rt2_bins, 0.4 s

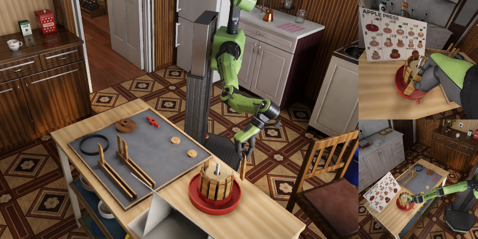R 312 -803 195, 15 -27 -95, -84 -53 2, 0, tips 15 35 124, 16 56 126, 6 44 67, -10 42 59. Base. Camera 365 -1816 1093, -26 76 -59, 94 35 3

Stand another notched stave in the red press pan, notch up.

0 128 128 128 128 128 128 255 128 128 128 128 128 128 128 128 128 128 128 128 116 128 127
